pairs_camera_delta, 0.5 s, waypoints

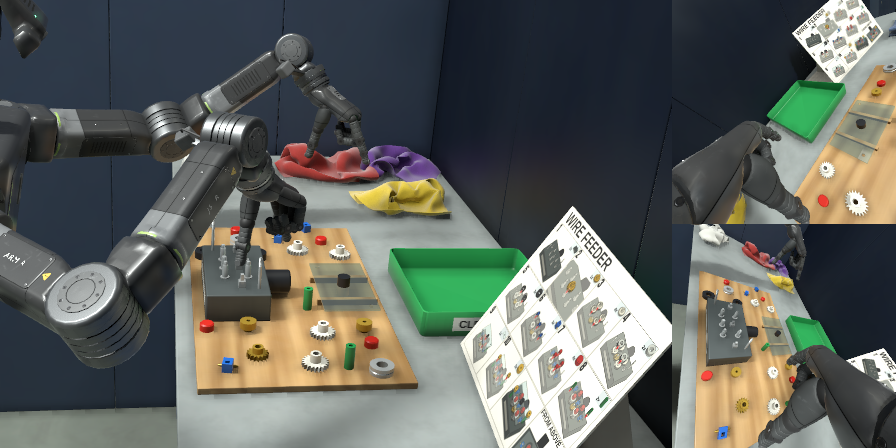R -108 34 1381, -8 92 38, 54 -28 80, 72, tips 15 -12 123, 15 106 124, 6 44 75, -10 40 67, -22 39 60. L 3 -135 1808, -5 96 26, -95 -13 27, 72, tips 15 12 123, 15 -105 124, 6 -44 74, -10 -40 66, -21 -39 59. Base. Camera 762, 8 -92 -38

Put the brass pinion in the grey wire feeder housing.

R: position x=+0 y=+0 z=+0 rotation rx=+0.0 ry=+0.0 rz=-0.1 grip=-1 thumb thumb_x=+0 thumb_y=+0 thumb_z=+0 index index_x=+0 index_y=+0 index_z=+0 middle middle_x=+0 middle_y=+0 middle_z=+1 ring ring_x=+0 ring_y=+0 ring_z=+0 little little_x=+0 little_y=+0 little_z=+0 | L: position x=+21 y=+22 z=-38 rotation rx=+6.4 ry=+4.3 rz=+2.9 grip=-1 thumb thumb_x=+0 thumb_y=+0 thumb_z=+0 index index_x=+0 index_y=+0 index_z=+1 middle middle_x=+0 middle_y=+0 middle_z=+1 ring ring_x=+0 ring_y=+0 ring_z=+0 little little_x=+0 little_y=+0 little_z=+0 | base forward=+0 left=+0 turn_left=+0.0
